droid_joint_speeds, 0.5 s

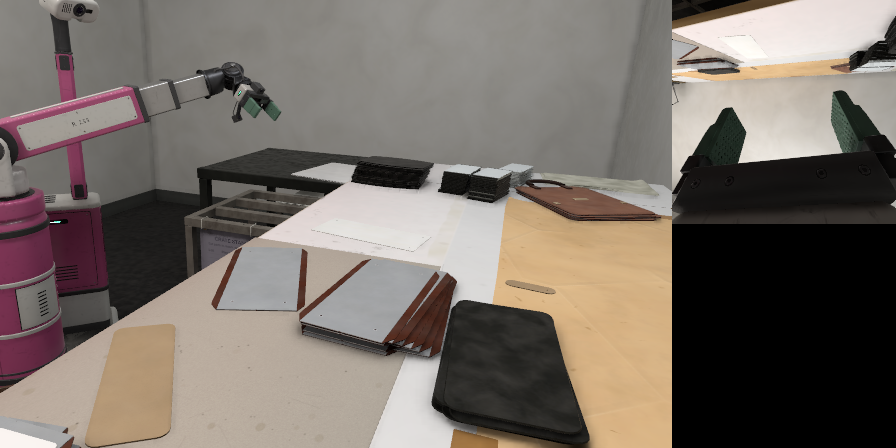R joints -100 106 83 86 -52 -85 -123, -48 744 242, 73 38 -57, -55 83 -14, 91. Camera 1484 242 377, -86 43 -29, 43 90 4

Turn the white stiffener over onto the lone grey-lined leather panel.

[0.21, -0.04, 0.011, 0.011, 0.18, 0.06, 0.70, 0.09]
